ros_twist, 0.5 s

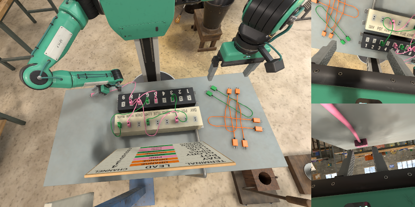R 299 -375 33, 12 -86 -49, 99 13 0, 38. L 544 277 417, 0 0 -100, 0 -100 0, 110. Camera 818 36 818, -44 -2 -90, 9 99 -7

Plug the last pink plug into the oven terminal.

right_twist: {linear: {x: 0.002, y: -0.018, z: -0.033}, angular: {x: 0.00, y: 0.00, z: 0.00}}
right_gripper: {position: 0.038}
left_twist: {linear: {x: 0.000, y: 0.000, z: 0.000}, angular: {x: 0.00, y: 0.00, z: 0.00}}
left_gripper: {position: 0.110}
